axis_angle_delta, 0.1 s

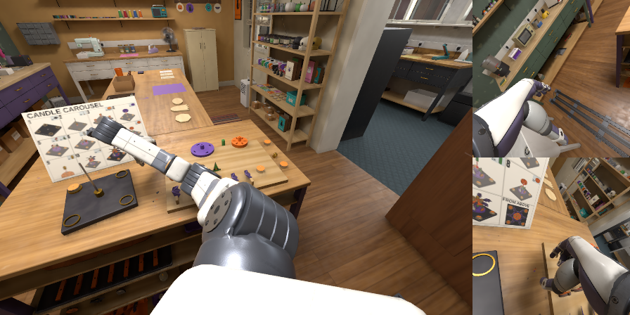R 530 -633 105, -2 -4 -100, -6 -100 5, 31, tips 15 15 124, 15 78 125, 6 43 74, -10 41 66, -21 39 59. L 552 312 249, 0 0 -100, -100 0 0, 96, tips 15 12 123, 21 -106 124, 4 -106 125, -13 -107 122, -28 -104 102. Base. Head -81 37. Camera 61 -87 577, 13 -78 -61, -99 -16 0

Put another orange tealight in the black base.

right position: 0.2 0.1 0.0; rotation: -0.44 0.90 -0.01 0.2; gripper: 3.0; thumb: 0.0 0.0 0.0; index: 0.0 0.0 0.0; middle: 0.0 0.0 0.0; ring: 0.0 0.0 0.0; little: 0.0 0.0 0.0
left position: 0.2 0.1 -0.2; rotation: -0.42 0.91 -0.03 0.2
base: -3.0 -1.8 0.0
head: 0.1 0.0
